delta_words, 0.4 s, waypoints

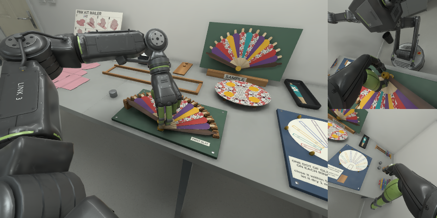R 557 89 34, 0 100 0, 58 0 82, 96, tips 15 -12 123, 21 106 124, 4 106 125, -13 107 122, -28 104 102. L -8 323 347, 0 100 0, -32 0 95, 25, tips 15 -27 124, 24 -67 125, 7 -67 125, -10 -40 64, -22 -39 56. Base. Head 35 40. Camera 1252, 0 64 77, 100 0 0

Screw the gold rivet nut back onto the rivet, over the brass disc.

R right 0 L up 1 ccw 50 close 1t500500500i500500500m500500500r500500501l501500503 B500500500
